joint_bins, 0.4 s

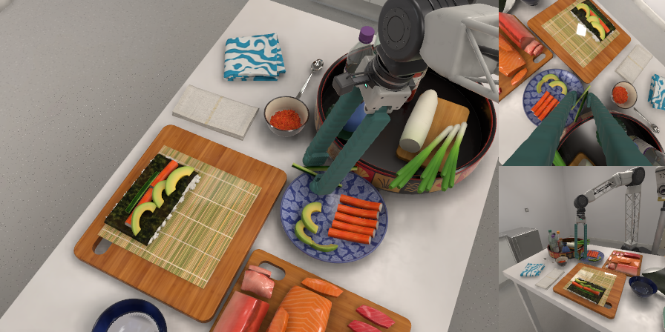R joints -9 2 111 12 59 100, 662 171 45, 12 20 -97, 99 -12 10, 35. Torso joints 151. Camera 184 472 904, 52 -16 -84, -31 -95 0

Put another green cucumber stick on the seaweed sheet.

128 128 127 128 129 129 49 128
